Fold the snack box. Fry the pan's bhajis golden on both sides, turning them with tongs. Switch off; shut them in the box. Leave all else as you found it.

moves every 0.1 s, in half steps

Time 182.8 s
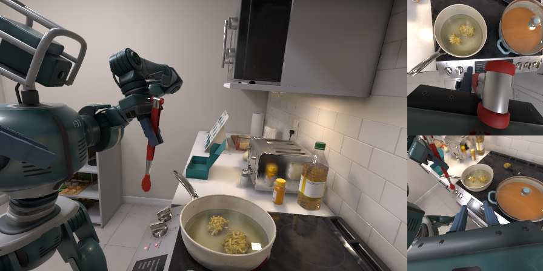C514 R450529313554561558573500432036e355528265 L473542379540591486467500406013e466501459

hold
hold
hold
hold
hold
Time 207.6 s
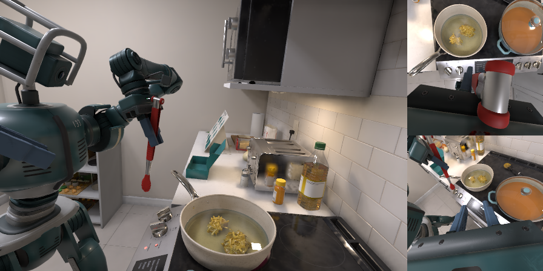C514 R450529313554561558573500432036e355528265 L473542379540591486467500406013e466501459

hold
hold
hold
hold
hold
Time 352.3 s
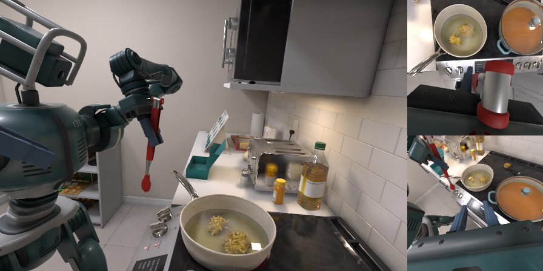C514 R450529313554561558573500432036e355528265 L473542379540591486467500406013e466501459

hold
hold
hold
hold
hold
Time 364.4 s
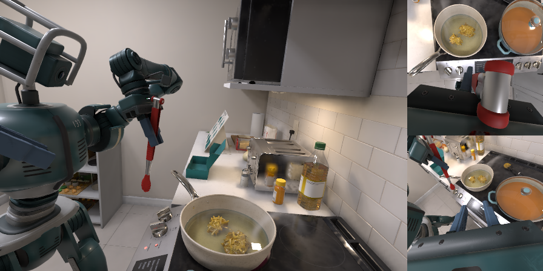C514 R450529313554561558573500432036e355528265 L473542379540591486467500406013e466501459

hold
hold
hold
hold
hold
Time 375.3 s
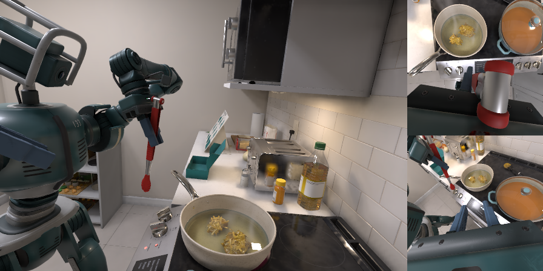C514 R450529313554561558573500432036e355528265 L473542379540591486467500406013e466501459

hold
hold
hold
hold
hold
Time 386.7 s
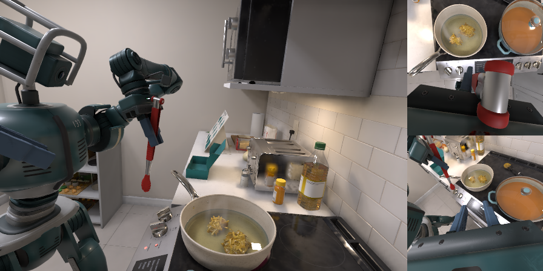C514 R450529313554561558573500432036e355528265 L473542379540591486467500406013e466501459

hold
hold
hold
hold
hold
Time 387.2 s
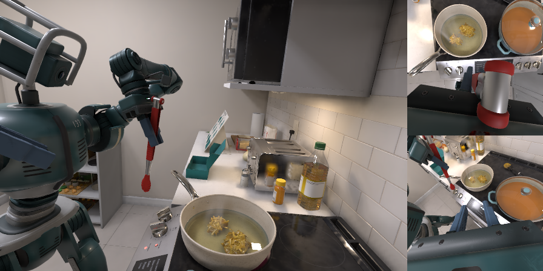C514 R450529313554561558573500432036e355528265 L473542379540591486467500406013e466501459

hold
hold
hold
hold
hold
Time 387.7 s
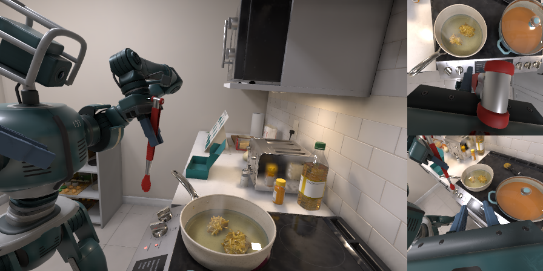C514 R450529313554561558573500432036e355528265 L473542379540591486467500406013e466501459

hold
hold
hold
hold
hold
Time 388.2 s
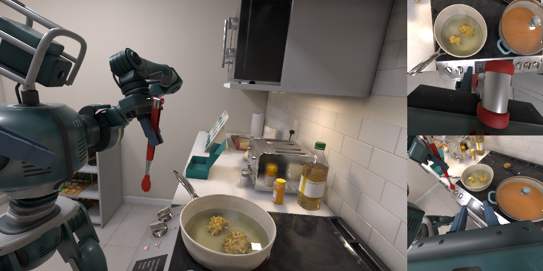C514 R450529313554561558573500432036e355528265 L473542379540591486467500406013e466501459

hold
hold
hold
hold
hold
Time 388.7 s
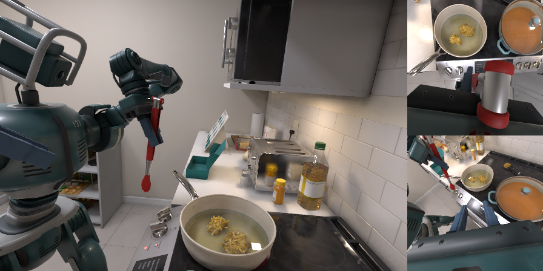C514 R450529313554561558573500432036e355528265 L473542379540591486467500406013e466501459

hold
hold
hold
hold
hold
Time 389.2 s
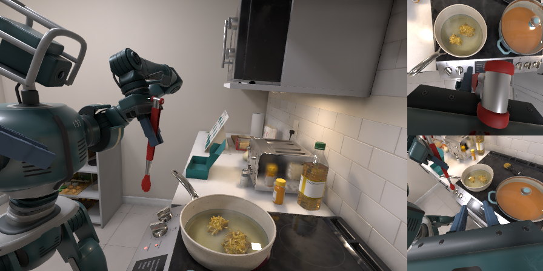C514 R450529313554561558573500432036e355528265 L473542379540591486467500406013e466501459

hold
hold
hold
hold
hold
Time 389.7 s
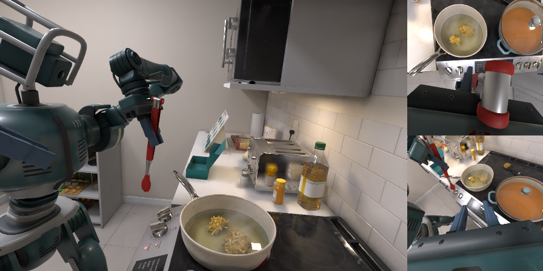C514 R450529313554561558573500432036e355528265 L473542379540591486467500406013e466501459

hold
hold
hold
hold
hold
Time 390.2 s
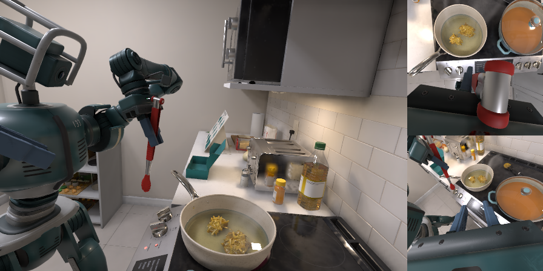C514 R450529313554561558573500432036e355528265 L473542379540591486467500406013e466501459

hold
hold
hold
hold
hold
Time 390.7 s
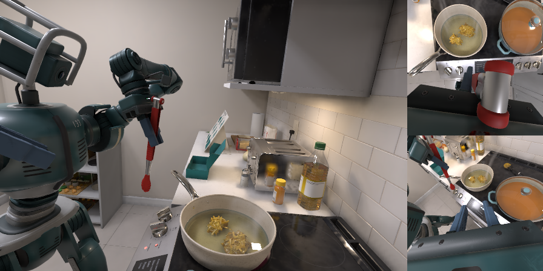C514 R450529313554561558573500432036e355528265 L473542379540591486467500406013e466501459

hold
hold
hold
hold
hold
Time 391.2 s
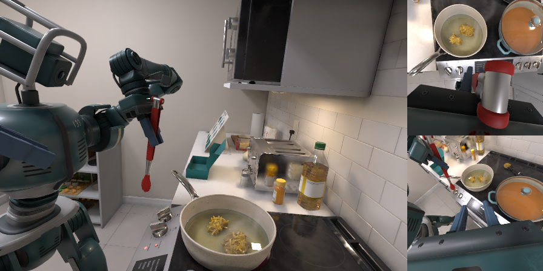C514 R450529313554561558573500432036e355528265 L473542379540591486467500406013e466501459

hold
hold
hold
hold
hold
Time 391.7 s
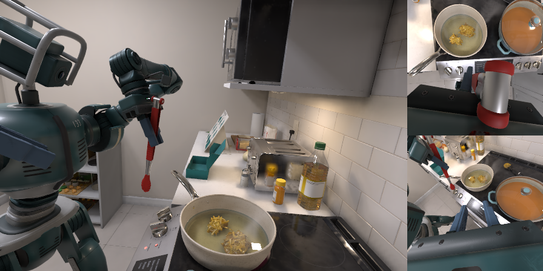C514 R450529313554561558573500432036e355528265 L473542379540591486467500406013e466501459

hold
hold
hold
hold
hold
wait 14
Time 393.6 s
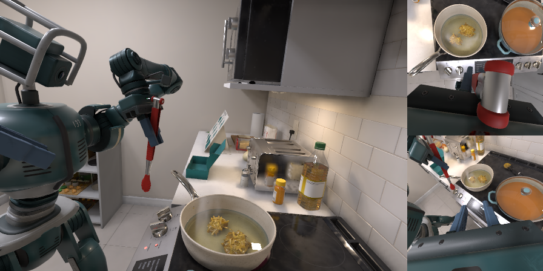C514 R450529313554561558573500432036e355528265 L473542379540591486467500406013e466501459

hold
hold
hold
hold
hold
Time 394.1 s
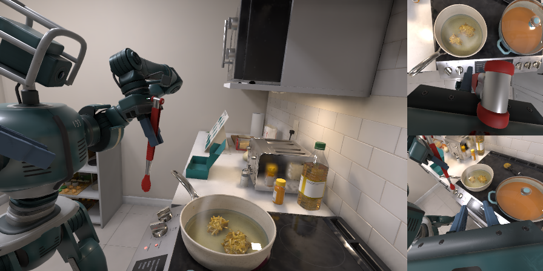C514 R450529313554561558573500432036e355528265 L473542379540591486467500406013e466501459

hold
hold
hold
hold
hold
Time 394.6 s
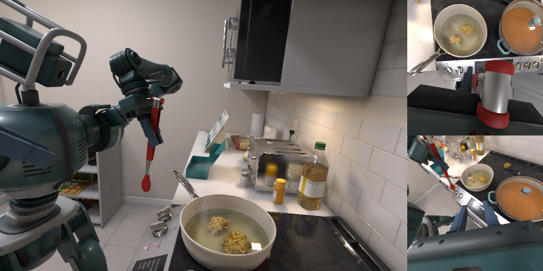C514 R450529313554561558573500432036e355528265 L473542379540591486467500406013e466501459

hold
hold
hold
hold
hold
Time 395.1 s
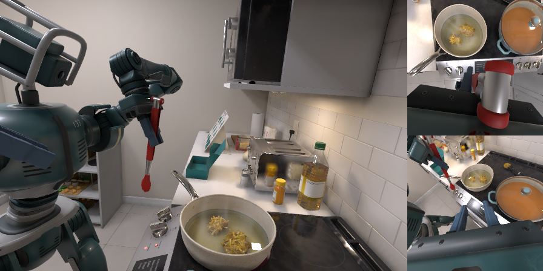C514 R450529313554561558573500432036e355528265 L473542379540591486467500406013e466501459

hold
hold
hold
hold
hold
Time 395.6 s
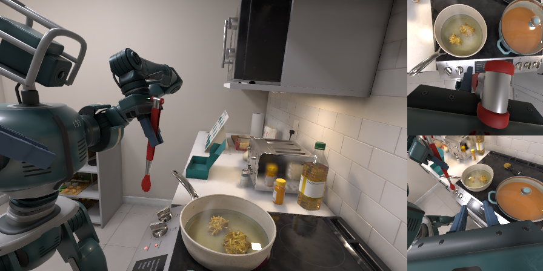C514 R450529313554561558573500432036e355528265 L473542379540591486467500406013e466501459

hold
hold
hold
hold
hold
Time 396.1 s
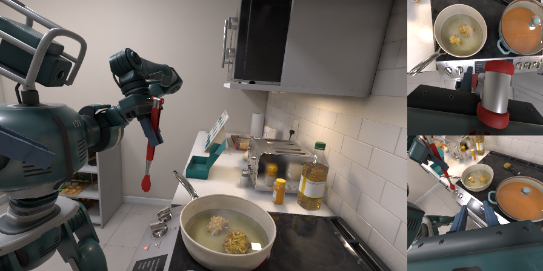C514 R450529313554561558573500432036e355528265 L473542379540591486467500406013e466501459

hold
hold
hold
hold
hold
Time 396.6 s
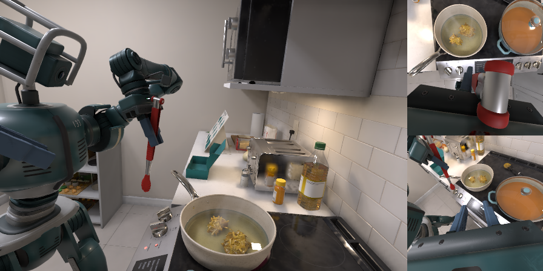C514 R450529313554561558573500432036e355528265 L473542379540591486467500406013e466501459

hold
hold
hold
hold
hold
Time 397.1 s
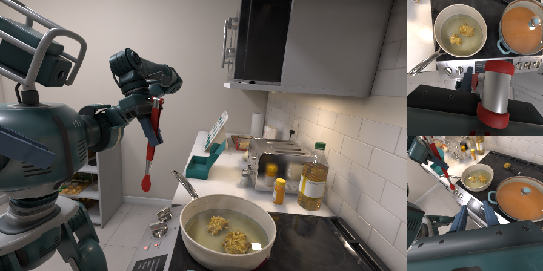C514 R450529313554561558573500432036e355528265 L473542379540591486467500406013e466501459

hold
hold
hold
hold
hold
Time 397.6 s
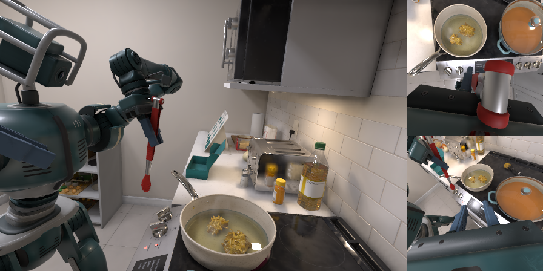C514 R450529313554561558573500432036e355528265 L473542379540591486467500406013e466501459

hold
hold
hold
hold
hold
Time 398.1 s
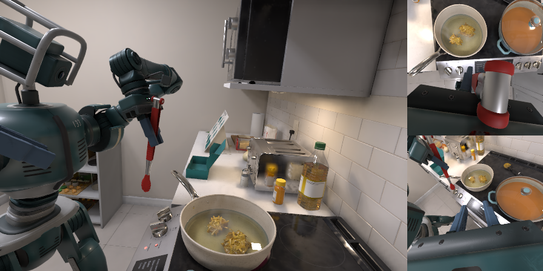C514 R450529313554561558573500432036e355528265 L473542379540591486467500406013e466501459

hold
hold
hold
hold
hold
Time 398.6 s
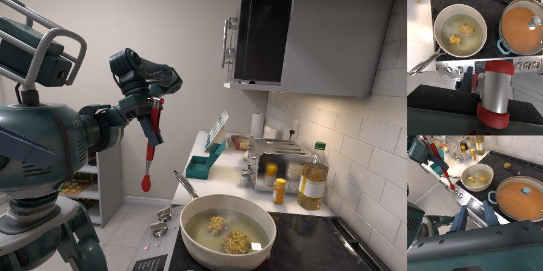C514 R450529313554561558573500432036e355528265 L473542379540591486467500406013e466501459

hold
hold
hold
hold
hold
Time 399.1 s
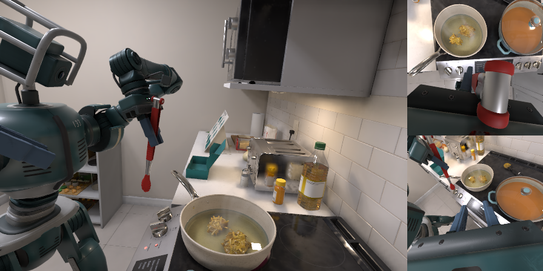C514 R450529313554561558573500432036e355528265 L473542379540591486467500406013e466501459

hold
hold
hold
hold
hold
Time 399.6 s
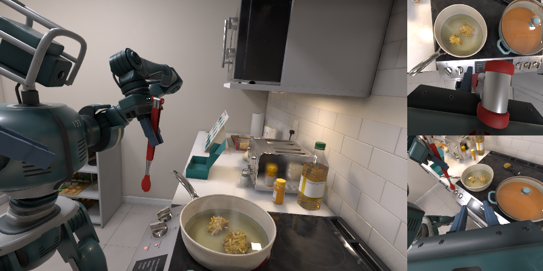C514 R450529313554561558573500432036e355528265 L473542379540591486467500406013e466501459

hold
hold
hold
hold
hold
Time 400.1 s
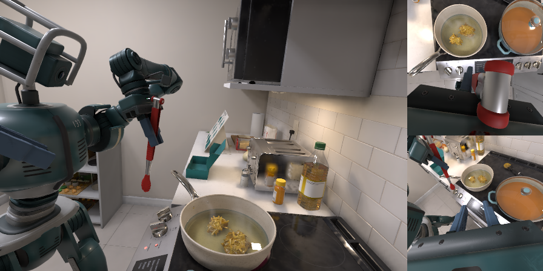C514 R450529313554561558573500432036e355528265 L473542379540591486467500406013e466501459

hold
hold
hold
hold
hold
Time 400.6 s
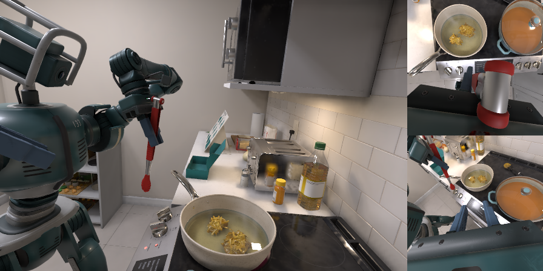C514 R450529313554561558573500432036e355528265 L473542379540591486467500406013e466501459

hold
hold
hold
hold
hold
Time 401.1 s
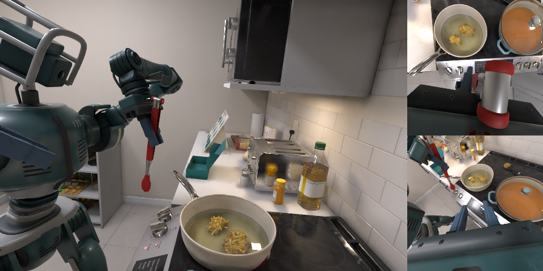C514 R450529313554561558573500432036e355528265 L473542379540591486467500406013e466501459

hold
hold
hold
hold
hold
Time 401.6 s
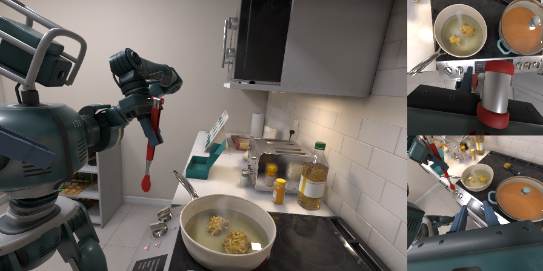C514 R450529313554561558573500432036e355528265 L473542379540591486467500406013e466501459

hold
hold
hold
hold
hold
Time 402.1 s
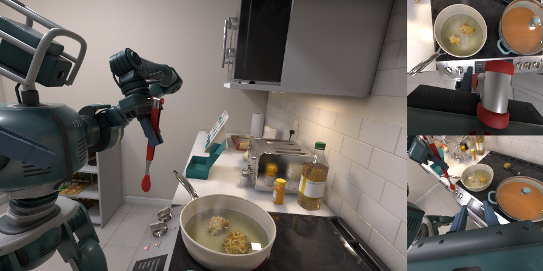C514 R450529313554561558573500432036e355528265 L473542379540591486467500406013e466501459

hold
hold
hold
hold
hold
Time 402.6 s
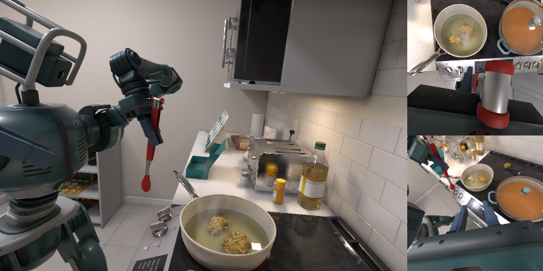C514 R450529313554561558573500432036e355528265 L473542379540591486467500406013e466501459

hold
hold
hold
hold
hold
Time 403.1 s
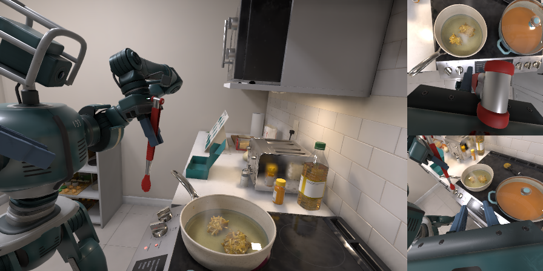C514 R450529313554561558573500432036e355528265 L473542379540591486467500406013e466501459

hold
hold
hold
hold
hold
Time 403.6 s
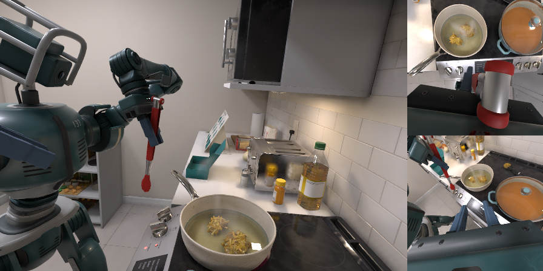C514 R450529313554561558573500432036e355528265 L473542379540591486467500406013e466501459

hold
hold
hold
hold
hold
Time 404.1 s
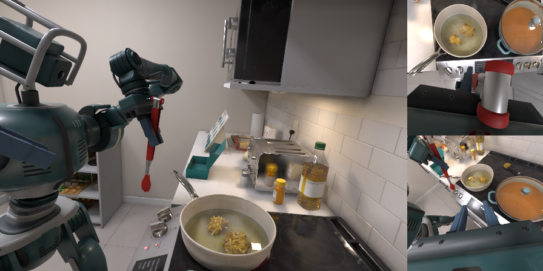C514 R450529313554561558573500432036e355528265 L473542379540591486467500406013e466501459

hold
hold
hold
hold
hold
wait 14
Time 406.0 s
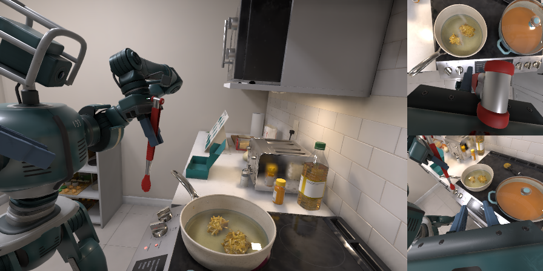C514 R450529313554561558573500432036e355528265 L473542379540591486467500406013e466501459

hold
hold
hold
hold
hold
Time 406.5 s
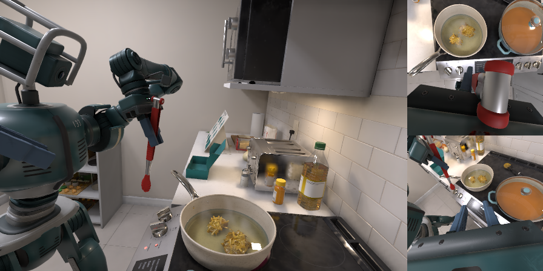C514 R450529313554561558573500432036e355528265 L473542379540591486467500406013e466501459

hold
hold
hold
hold
hold
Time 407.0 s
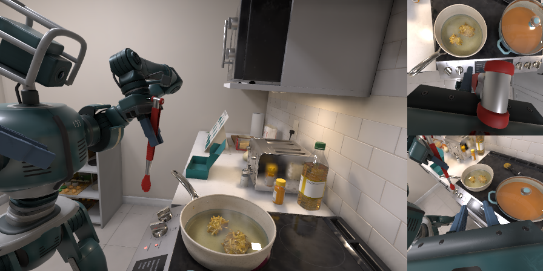C514 R450529313554561558573500432036e355528265 L473542379540591486467500406013e466501459

hold
hold
hold
hold
hold
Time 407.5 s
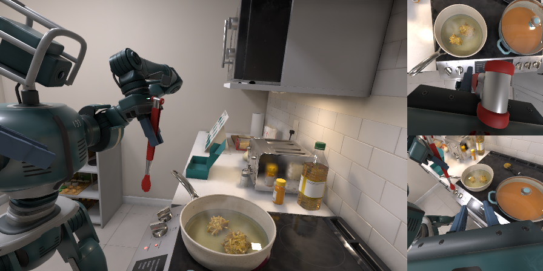C514 R450529313554561558573500432036e355528265 L473542379540591486467500406013e466501459

hold
hold
hold
hold
hold
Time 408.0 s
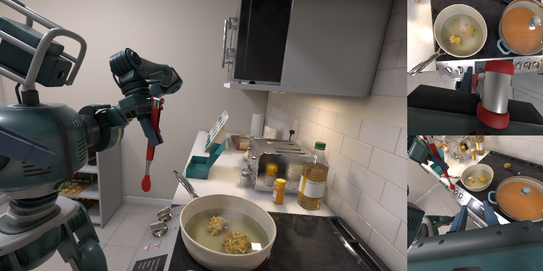C514 R450529313554561558573500432036e355528265 L473542379540591486467500406013e466501459

hold
hold
hold
hold
hold
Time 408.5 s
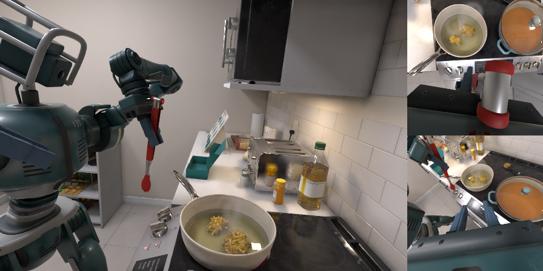C514 R450529313554561558573500432036e355528265 L473542379540591486467500406013e466501459

hold
hold
hold
hold
hold
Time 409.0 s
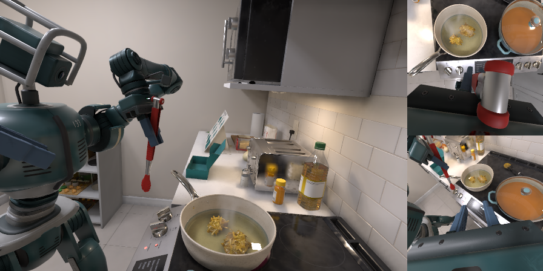C514 R450529313554561558573500432036e355528265 L473542379540591486467500406013e466501459

hold
hold
hold
hold
hold
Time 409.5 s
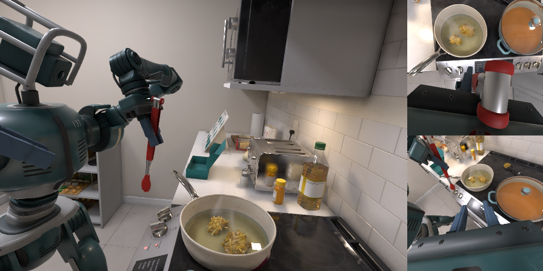C514 R450529313554561558573500432036e355528265 L473542379540591486467500406013e466501459

hold
hold
hold
hold
hold
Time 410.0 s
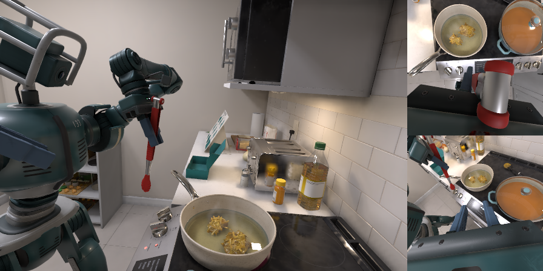C514 R450529313554561558573500432036e355528265 L473542379540591486467500406013e466501459

hold
hold
hold
hold
hold
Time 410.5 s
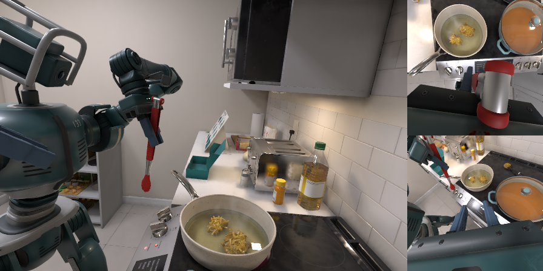C514 R450529313554561558573500432036e355528265 L473542379540591486467500406013e466501459

hold
hold
hold
hold
hold
